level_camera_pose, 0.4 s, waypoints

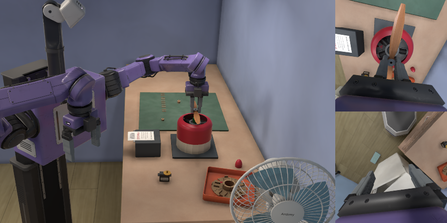R -230 665 1044, 0 100 0, 57 0 82, 94. L 145 804 1604, 0 100 0, 100 0 4, 21. Base. Camera 1803, 1 45 89, 100 -3 0
R442666511500600500557500582094 L536701651500600500600500504021 B500500500

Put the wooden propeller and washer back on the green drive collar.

L537701653500600500600500504016
